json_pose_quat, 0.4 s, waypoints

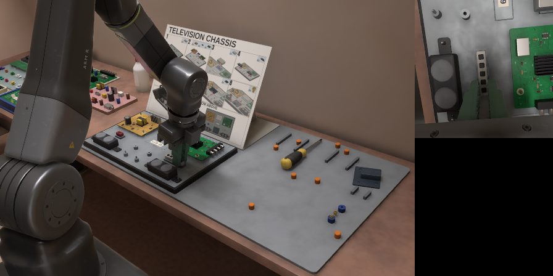R 463 108 746, 1 23 -97, 100 -1 1, 10. Base. Camera -167 -620 1355, 61 61 -50, 68 -73 -7
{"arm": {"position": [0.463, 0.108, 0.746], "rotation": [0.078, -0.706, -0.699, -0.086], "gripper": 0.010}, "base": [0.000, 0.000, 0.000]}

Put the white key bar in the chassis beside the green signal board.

{"arm": {"position": [0.464, 0.109, 0.745], "rotation": [0.077, -0.702, -0.702, -0.088], "gripper": 0.025}}
